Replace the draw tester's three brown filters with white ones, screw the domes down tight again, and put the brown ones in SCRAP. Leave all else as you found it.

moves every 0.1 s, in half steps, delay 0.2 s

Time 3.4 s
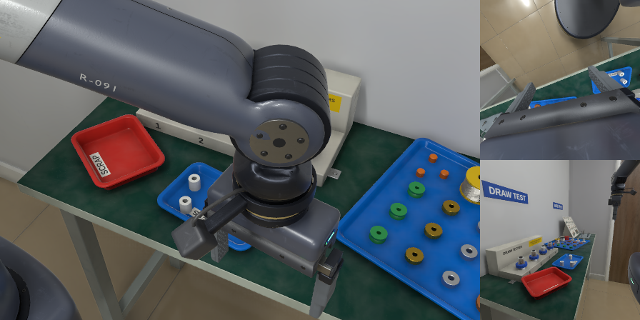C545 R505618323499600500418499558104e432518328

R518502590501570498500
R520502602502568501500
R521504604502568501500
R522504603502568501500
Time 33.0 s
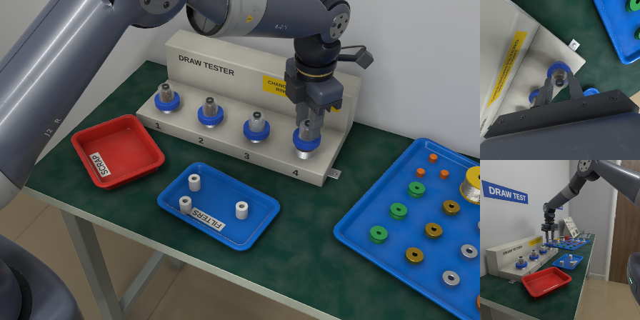C545 R530657425500600500545500411031e472559378

R478460547500490500500
R470492561500488500500
R471530559500488500500
R482552538
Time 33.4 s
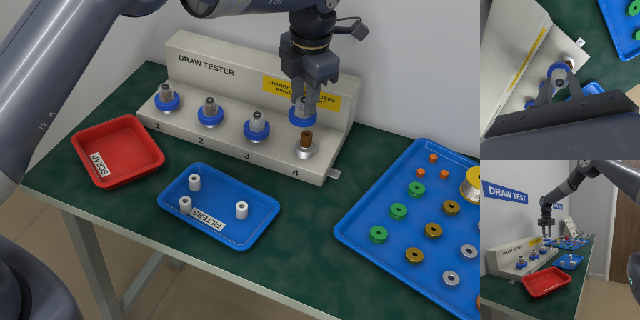C545 R527649432501600500549500413031e469556379

R494556515
R500550500
R499544497
R499532497
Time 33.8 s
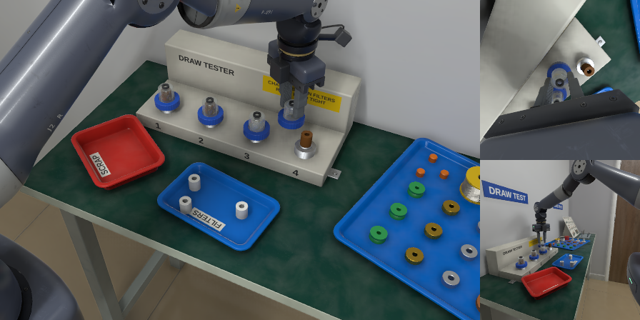C545 R524660439500600499552499415031e469563386

R499524497
R500512500
R500506500
hold
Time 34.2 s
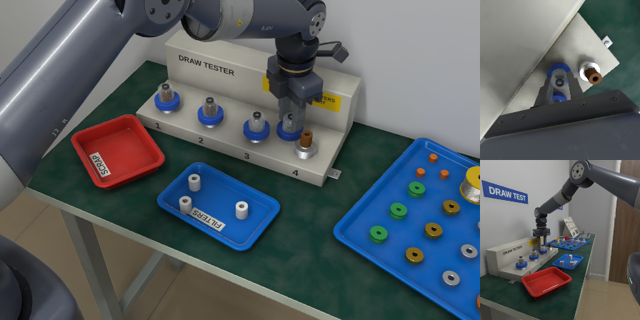C545 R524667439500600500552500415031e470567387

R499500497
R499500497
hold
R499500497500500500510
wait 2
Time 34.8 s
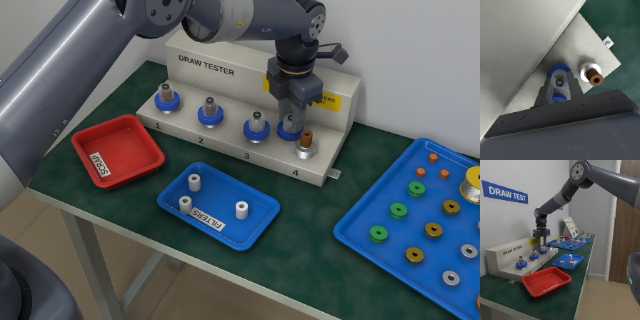C545 R524667439500600500552500415031e470568387

hold
hold
R498488499
R498476499
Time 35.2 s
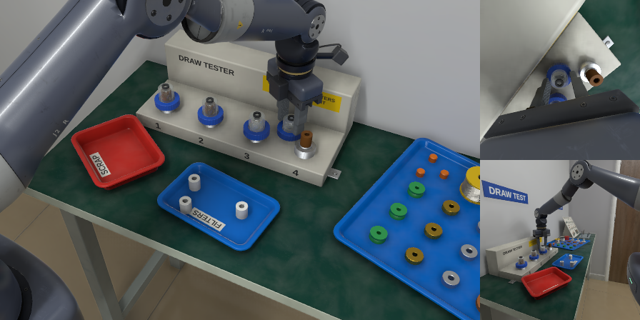C545 R524667439500600500552500415041e470568387

R498464499
R502458496
R511456474500504500500
R523460447500510500500
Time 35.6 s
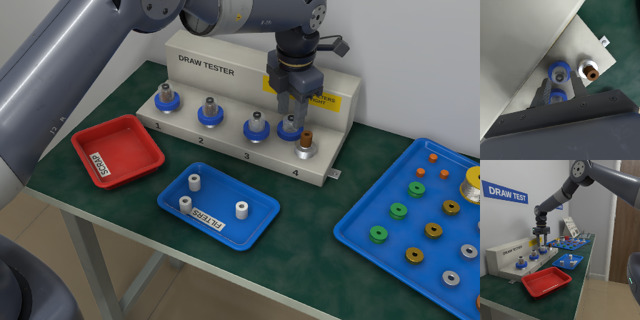C545 R524662439500600500552500415041e469566386

R527486435500512500500
R526518439500512500500
R516534461
R505532483
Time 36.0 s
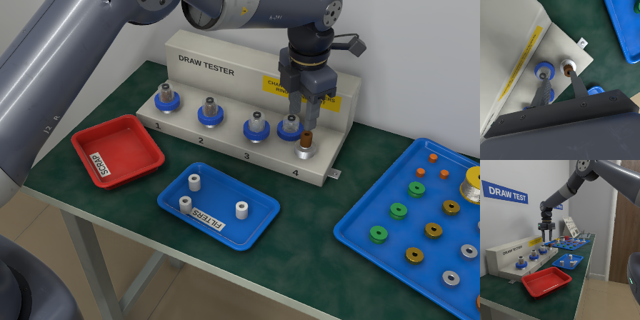C545 R528657429500600500546500411041e470559381

R499524497500500500500
R498516499
R498508499
hold
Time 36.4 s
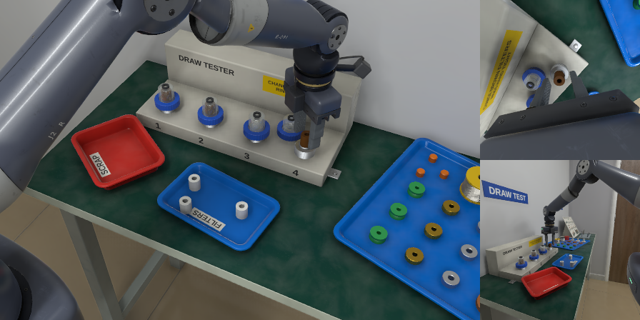C545 R530663425500600500545500411041e473562379

hold
R499498497500500500476
hold
hold
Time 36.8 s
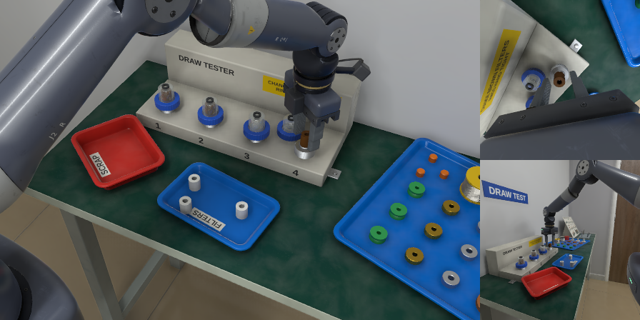C545 R530665425500600500545500410040e473562380

hold
hold
R501494498
R501486498500500500496
R501474498
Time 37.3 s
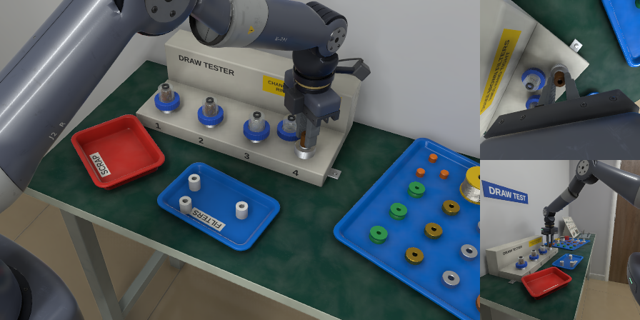C545 R530664425500600500545500411020e473562380

R499460497
R482450497
R458448497500496500500
R427462498500490500500
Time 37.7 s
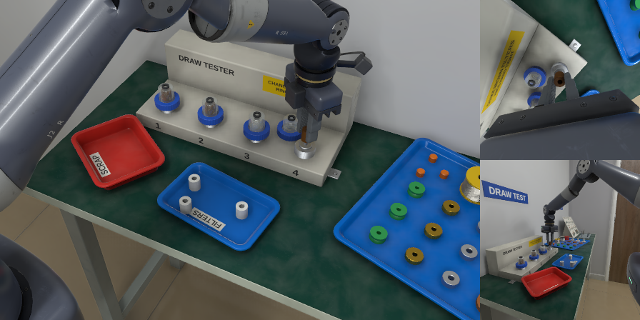C545 R530660425500600500545500410020e472560379

R400482495500486500500
R387494496499486502500
R383498494499484502500
R383500494500482500500
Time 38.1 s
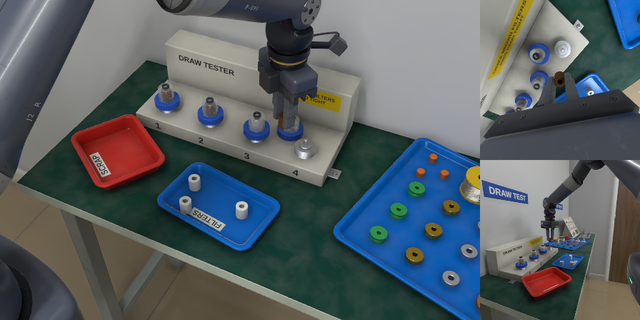C545 R515652425501600500550500413020e462548376

R386498493500482500500
R386498493499480502500
R388500494501478503500
R385502495501478503500
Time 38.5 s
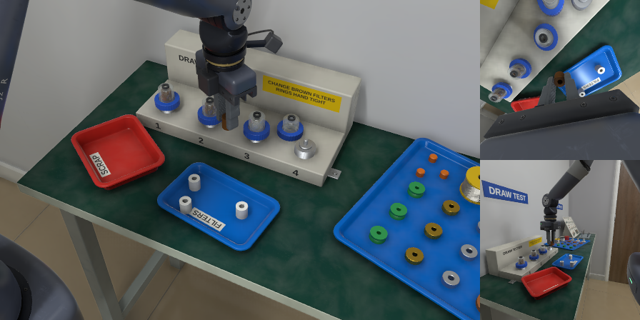C545 R490652424501600500561499421020e449537375

R383504494500476500500
R386510493500474500500
R388518494499472502500
R393534496499472502500
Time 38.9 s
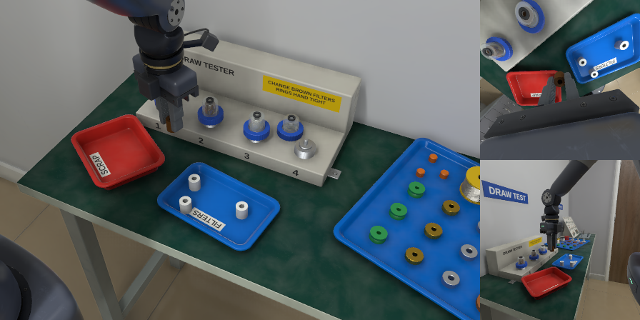C545 R465653423501600500574499432020e437531373

R400550495502474501500
R426564495502480501500
R458572497499488502500
R481566499499494502500
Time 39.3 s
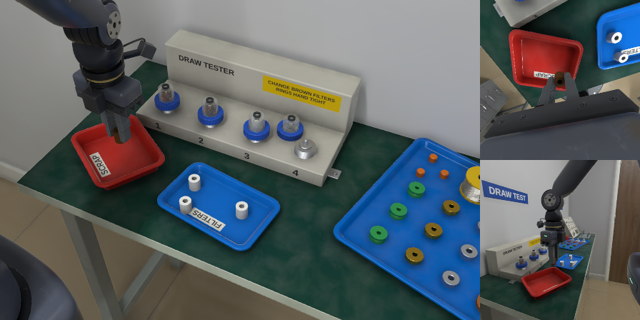C545 R442660422501600500586499449020e427531377

R494550500
R499532497
R501522498
R501514498
